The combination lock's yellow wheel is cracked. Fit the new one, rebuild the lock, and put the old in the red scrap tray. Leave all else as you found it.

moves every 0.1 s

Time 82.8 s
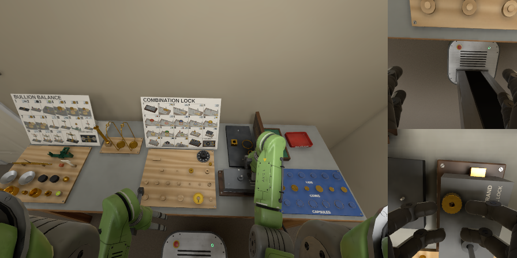C553 R570685325500600501506501400031t519476630i518523631m482517628r482483628e554638251 L456675270500600500600500498126t518574647i518426647m482426647r482574647e447629196

R503497508499559500500t500501500
R504500507500560500500r500497501
R506501506500560500500
R508502505500559500500i500499500
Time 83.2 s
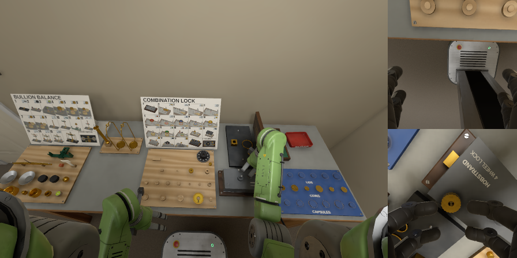C553 R571684328500600500419500441033t519476630i518525631m482523631r482476630e555640256 L456675270500600500600500498126t518574647i518426647m482426647r482574647e447629195

R509502503500559500500
R509502501500560500500
R508502499500560500500
R508502496500559500500
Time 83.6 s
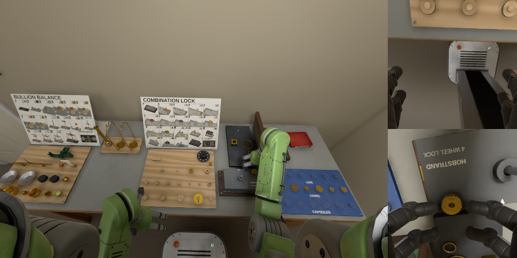C553 R575685329500600500404500526032t519476630i518524631m482523631r482476630e556643257 L456675270500600500600500498126t518574647i518426647m482426647r482574647e447629195

R508502494500559500500
R506502493500559500500
R505502492500559500500
R503502492500559500500
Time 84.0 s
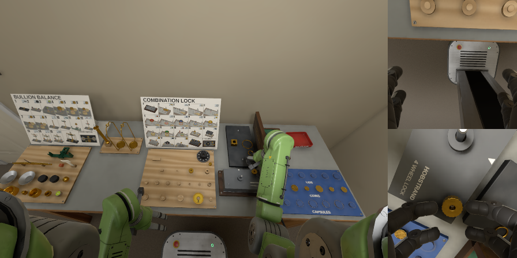C553 R578686327500600500449500586032t519476630i518524631m482523631r482476630e556645256 L456675270500600500600500498126t518574647i518426647m482426647r482574647e447629196

R501502491500560500500
R499502490500559500500
R497502491500559500500
R495502492499560500500t500505500i500495500m500495500r500505500
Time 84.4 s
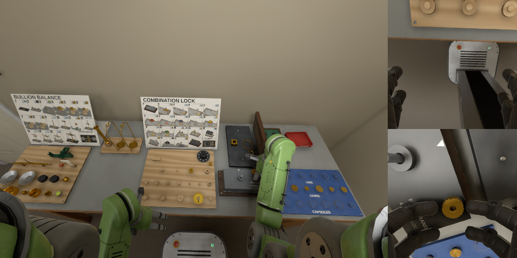C553 R578687323500600500545500589032t519476630i518524631m482523631r482476630e555648252 L456675270500600500600500498126t518574647i518426647m482426647r482574647e447629196

R494501493499560500500
R495500495500546500500i500495500m500495500r500505500
R497500497500522500500t500502500i500495500m500495500r500505500
R499500499t500498500i500499500m500499500r500501500
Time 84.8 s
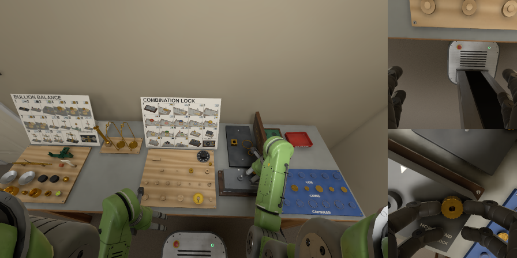C553 R576688321500600500590500544023t519481630i518519631m482518631r482482630e555648251 L456675270500600500600500498126t518574647i518426647m482426647r482574647e447629196

Rt500501499i500495497m500496498r500504498
R500500499500500500500t500504497i500490494m500492495r500508495
Rt500507496i500487493m500489494r500510494
Rm500492496r500507496
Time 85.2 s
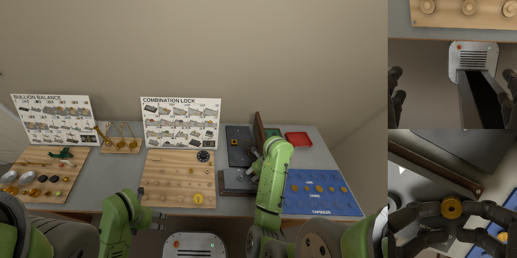C553 R576688321500600500590500543021t519481629i518518630m482512627r482488627e554648251 L456675270500600500600500498126t518574647i518426647m482426647r482574647e447629195

R499499499t500508497i500486494m500494498r500506498
Rr500504501
R501499500500486500500
R504499502500463500500t500507497i500487494m500499500r500501500
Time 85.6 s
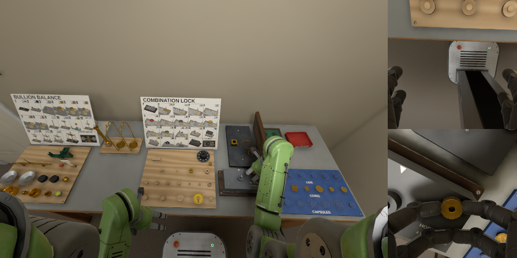C553 R576688321500600500589500546020t519482630i518517630m482506626r482493626e555648251 L456675270500600500600500498126t518574647i518426647m482426647r482574647e447629195

R505499505500447500500t500505498i500490496m500501501r500499501
R504500507501441500500t500504499i500492497m500503502r500497502
R503499508501440500500t500502499i500493498m500504502r500496502
R501499508500440500500i500495498m500504502r500495502
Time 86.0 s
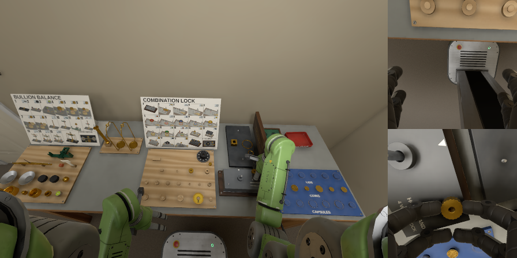C553 R578688324500600500521500598020t519482630i518518631m482509627r482491628e556647254 L456675270500600500600500498126t518574647i518426647m482426647r482574647e447629196

R499500508500440500500t500501500m500504502
R497500508500440500500i500496498r500497501
R495499507501440500500t500503499i500494498m500501500r500499500
R494499506501440500500t500505498i500492497m500497499r500502499
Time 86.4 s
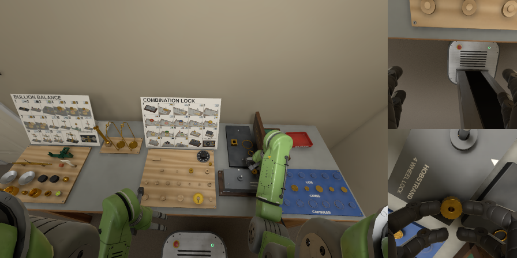C553 R577688328500600500437500577021t519481631i518518631m482512629r482487629e556645257 L456675270500600500600500498126t518574647i518426647m482426647r482574647e447629195

R492500504500441500500t500506497i500490495m500495497r500505497
R492500503500441499500t500507497i500489495m500495497r500505497
R491500501501440500500
R491499499501440500500t499506498i500490496m500499500r500501500
